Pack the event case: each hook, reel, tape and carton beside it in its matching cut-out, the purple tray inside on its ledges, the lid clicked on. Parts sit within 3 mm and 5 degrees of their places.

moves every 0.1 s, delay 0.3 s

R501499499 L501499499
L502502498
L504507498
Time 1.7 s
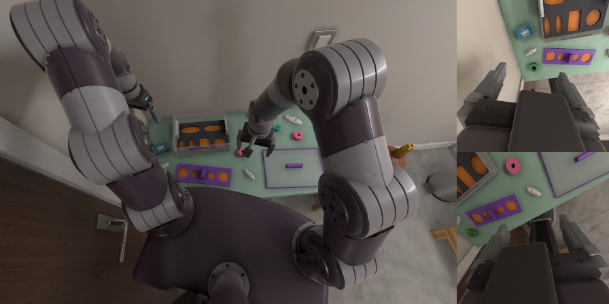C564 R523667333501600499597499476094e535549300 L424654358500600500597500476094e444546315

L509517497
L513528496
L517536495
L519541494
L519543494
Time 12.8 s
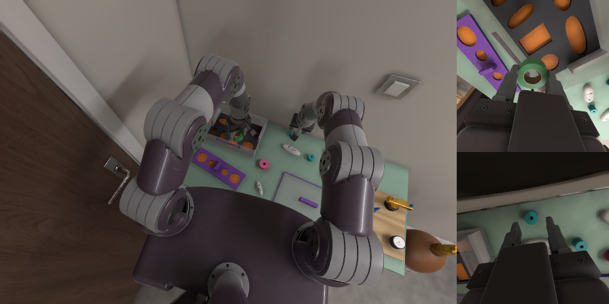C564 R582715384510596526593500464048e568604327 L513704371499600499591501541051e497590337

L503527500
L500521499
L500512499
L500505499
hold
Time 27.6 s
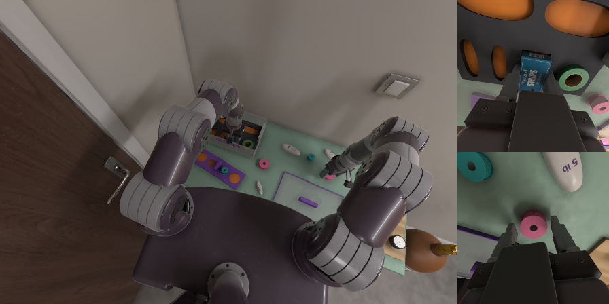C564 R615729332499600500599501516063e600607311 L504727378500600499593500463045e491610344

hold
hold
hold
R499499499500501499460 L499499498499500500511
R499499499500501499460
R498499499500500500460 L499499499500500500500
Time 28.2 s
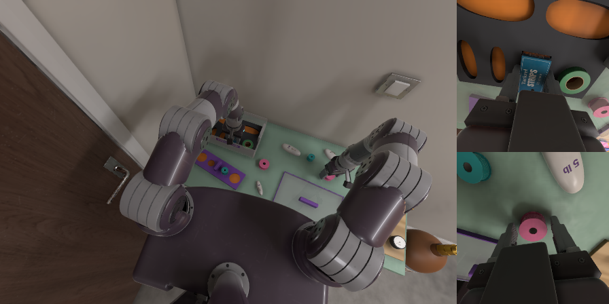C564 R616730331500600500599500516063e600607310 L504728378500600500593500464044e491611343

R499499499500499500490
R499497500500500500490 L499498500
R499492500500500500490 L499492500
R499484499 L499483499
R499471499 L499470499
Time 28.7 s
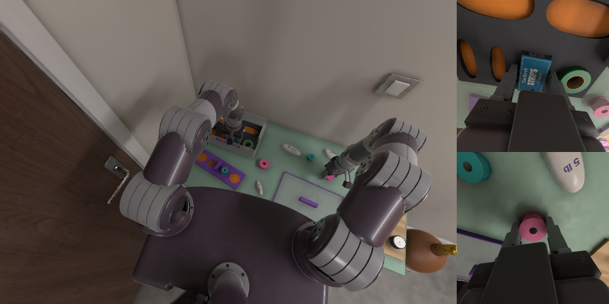C564 R616730331500600500599500515047e599607311 L504728377500600500593500464055e491611343

R497459498 L496459499
R488454498 L483458498500499500500
R477456499 L471464498500496500500
R463467499 L469477498499490500500
R453479499500500501500 L473489498499484501500
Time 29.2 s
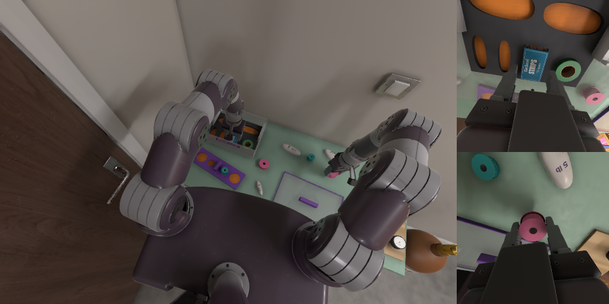C564 R615716331501600500599499515047e597591310 L502714377500600500593500464055e488595343

R448489498 L477495499499482501500
R447495497 L480496499500481501500
R446499498 L481497498500481501500
R445500497 L482498498500482501500
R445499497 L483499498500482501500
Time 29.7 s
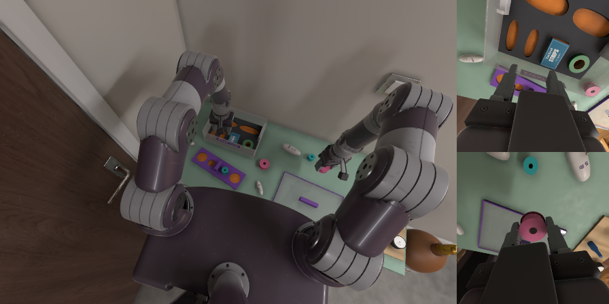C564 R593703330501600500599499515047e582578313 L489705377500600500599500488055e480587343

R445499498500500501500 L484499498500481501500
R445500497 L485499498500481500500
R446500497 L485499499500482500500
R446500498 L485499499500482501500
R445499498 L486499498500481501500
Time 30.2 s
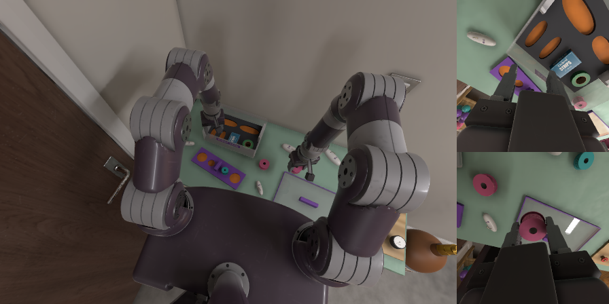C564 R564703329501600500599499515047e560576317 L480704376499600500597502524055e475585344

R445499497 L486499498500481501500
R446500497 L486499498500482501500
R446503497500500501500 L486499498499482500500
R447507496 L487499498499482500500
R452515497 L486500498500482501500
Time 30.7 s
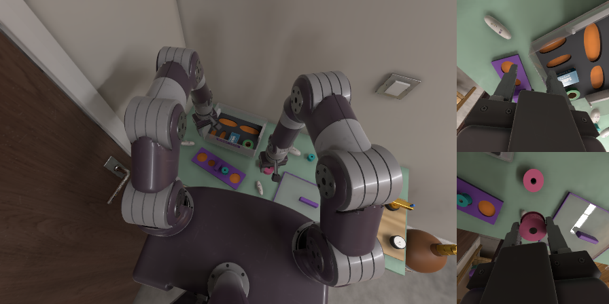C564 R536702328501600500599499515047e536576315 L472704375498600499583502556055e470585344

R459522497 L486500498500481501500
R472527498 L486500498500481501500
R485527498 L486500498500482501500
R494520499 L486500498499482500500
R499512499 L486501498499482500500
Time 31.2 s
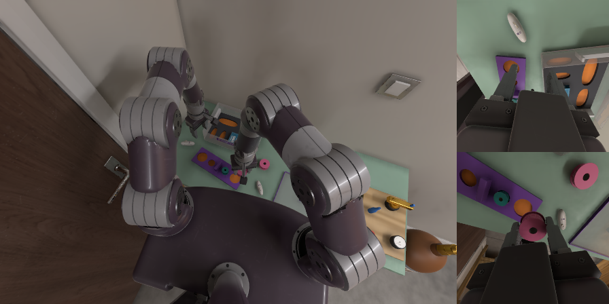C564 R511710327501600500599499515047e518587312 L464705375498600497558503582055e465585344

R500506499 L484502498500481501500
L483503498500481501500
L483504498500482500500
L483506498500483500500
L485510498500486501500
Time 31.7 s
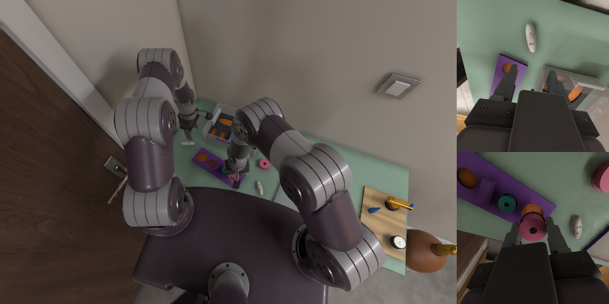C564 R508719327500600500599500515047e517593313 L455706374499600495525505597055e458587345

L488512498500490501500
L493511499500495500500
L497509499
hold
L500500499
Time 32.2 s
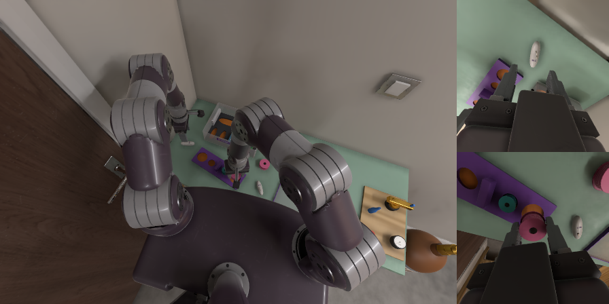C564 R509719327500600500599500515047e517593313 L447712373500600494500506600055e452592346

L501499499
hold
hold
hold
R501499498 L501498499
R502499498 L502498499
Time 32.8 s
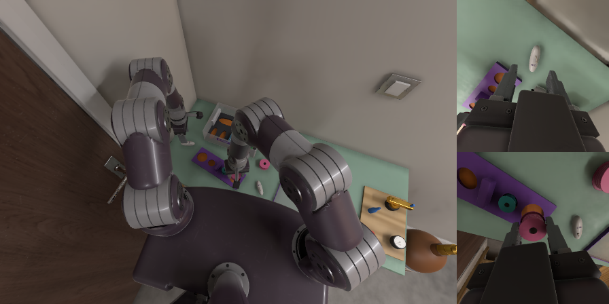C564 R509719327500600500599500515047e517593313 L447714373500600495499505600055e452594346

hold
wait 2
R500504500 L500505499500500500482
R500509500 L501512498
R501514500 L501521499
R500516500 L501527499
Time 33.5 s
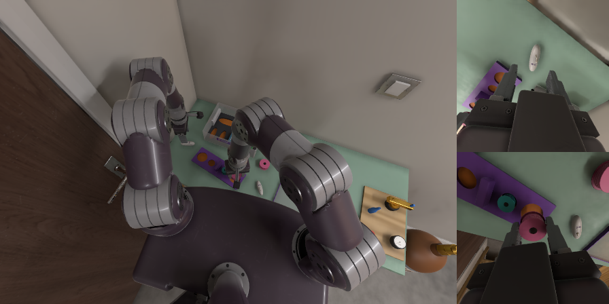C564 R509719327500600500599500515047e517594313 L447714374500600495499505600055e452595346

R500516500 L500526498
R501512499 L500522498
R501508498 L501515499
R501506499 L501508499
R501506499 L501503500
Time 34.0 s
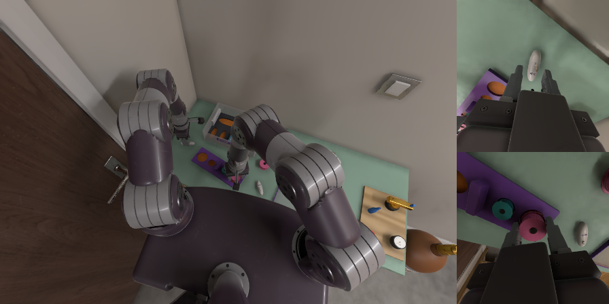C564 R509727327500600500599500515047e516601314 L447727373500600494499506600037e452607347

hold
hold
hold
hold
R501496499
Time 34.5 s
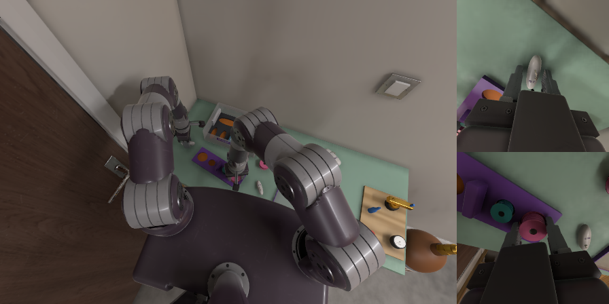C564 R509728327500600500599500515046e517603314 L448730374500600495499505600037e453610348

R501491498
R501488499
R501488499
hold
hold
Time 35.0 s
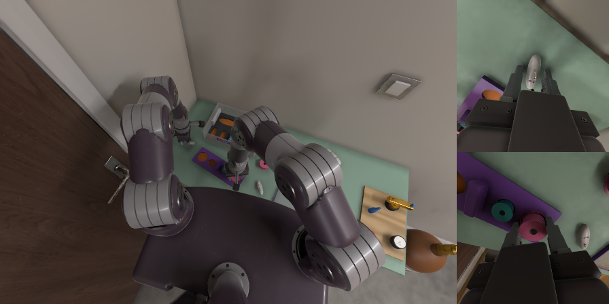C564 R509726327500600500599500515046e517600314 L447730373500600494499506600037e452610347

R500499499
hold
hold
R500502498
R500504498499500500500
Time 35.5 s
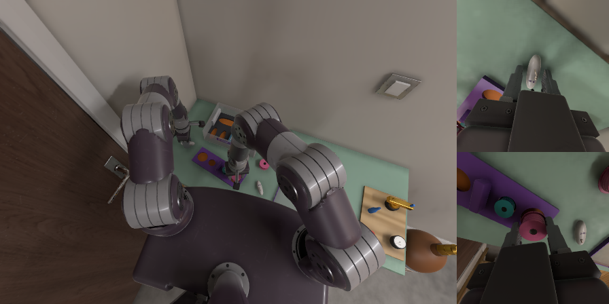C564 R509724327500600500599500515046e517598314 L447730373500600495499505600037e452610347

R500507498
R500509499499501501500
R500509499
R500507500
R501505499
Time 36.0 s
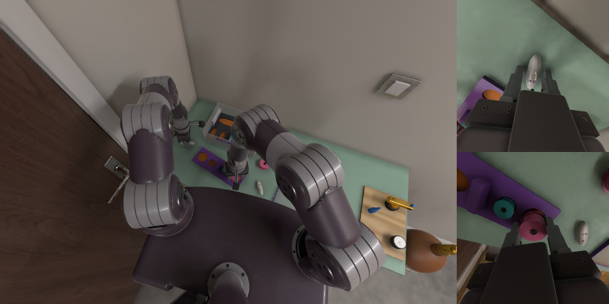C564 R509727327500600498599500515046e517602314 L447730373500600495499505600037e452610347

R501503498
hold
hold
R501497498
R501491497
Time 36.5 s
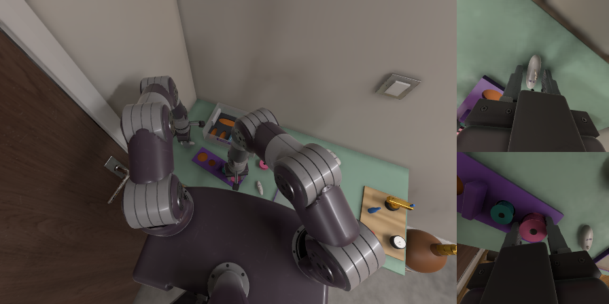C564 R508729327499600498599501514046e517604314 L447730373500600495499505600037e452610347

R500487499
R501489498
R501494499
hold
hold
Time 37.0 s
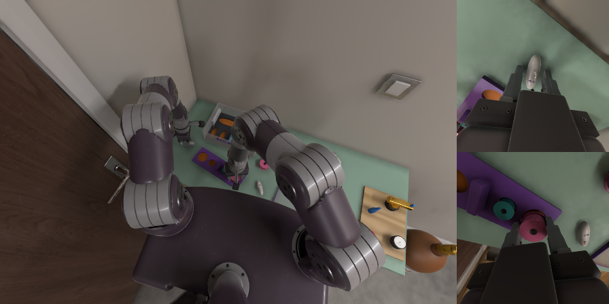C564 R508725327499600498599501514046e517599314 L447730373500600495499505600037e452610347

hold
R500502499
R500505499500500501500
R500507499
R501509499
R501507499
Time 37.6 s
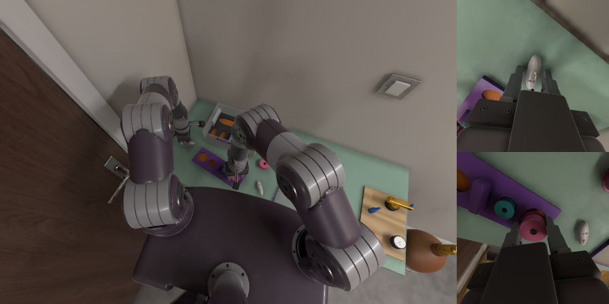C564 R508726327499600498599501514046e517600314 L447730373500600495499505600037e452610347

R500504500
hold
R501501499
hold
hold
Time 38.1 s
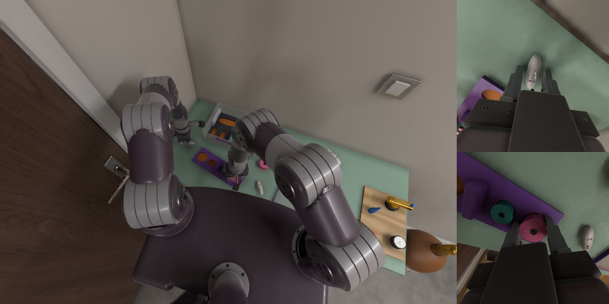C564 R508729327499600498599502514046e517604314 L447730373500600495499505600037e452610347

R501501499500500500511 L500499499500500500463
hold
hold
hold
R501497498 L501495499
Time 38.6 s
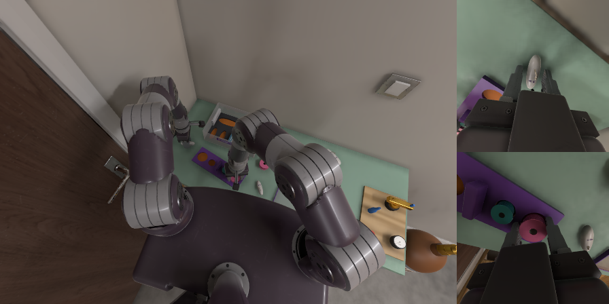C564 R508729327498600498599502514057e517604314 L447730373500600494499506600022e452610347

R501490498 L501488499
R502477499 L501476499
R503462500501499499500 L501461499
R512456501501498498500 L502458499500504500500
R525459505500496498500 L504467500500511500500
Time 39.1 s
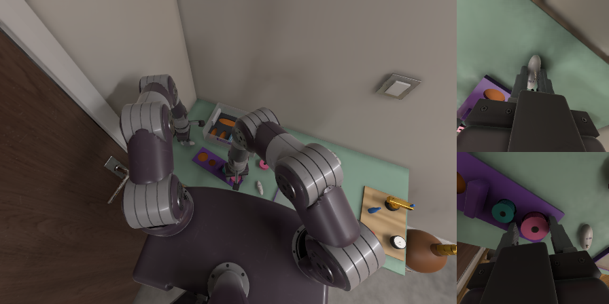C564 R508726327498600498599502514057e518599314 L447727373500600495499505600021e452604347

R539469509500494499500 L506477501499517500500
R548481512500493499500 L507483502499518501500
R553490514499492499500 L508486503500518500500
R554496514499491499500 L509489502500519500500
R554499513500491500500 L509490502500519500500
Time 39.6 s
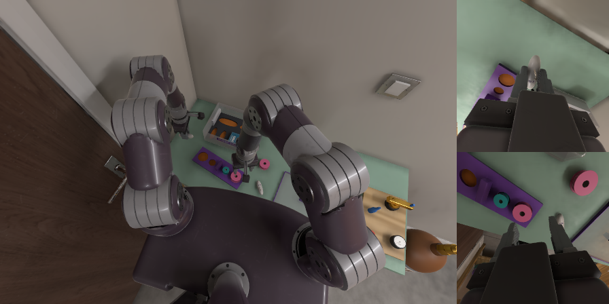C564 R521707331500600499598500522057e530581316 L449710374499600495518505598021e455590346

R554499512501491500500 L509492502500519500500
R555499513501490499500 L510493503500519500500
R555500513500490499500 L510493504500518500500
R555500513501490499500 L510494504500518500500
R555499513501490499500 L510495503500519500500
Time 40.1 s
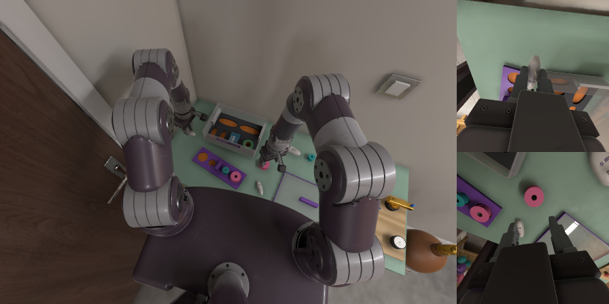C564 R549705339499600499593501538057e553581320 L453705376497600496552505586021e458586345

R555499514501491499500 L510496502500519500500
R554500513501492498500 L510497502500518500500
R553502513501492498500 L510498503500518500500
R552505513500493499500 L510498504500519500500
R545510511500494499500 L510498504500519500500
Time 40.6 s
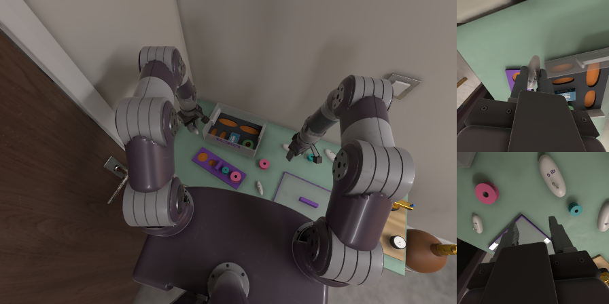C564 R577706347499600499584502554057e573584320 L458703378496600497578505562021e462585345

R534515508501496498500 L510498503500519500500
R522516505501498498500 L510498503500518499500
R511513501 L510498503500518499500
R503508500 L509499503500519500500
L510500504500519500500
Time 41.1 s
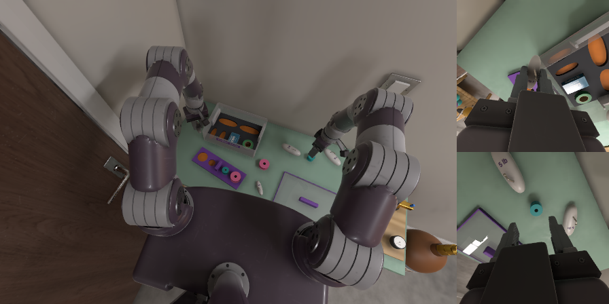C564 R599711353499600500578501563057e585595320 L464702381495600498595506530021e466585345

R500500499 L512500504501518500500
L512499504501518500500
L513499504500519500500
L514501505500519500500
L515504505500517500500
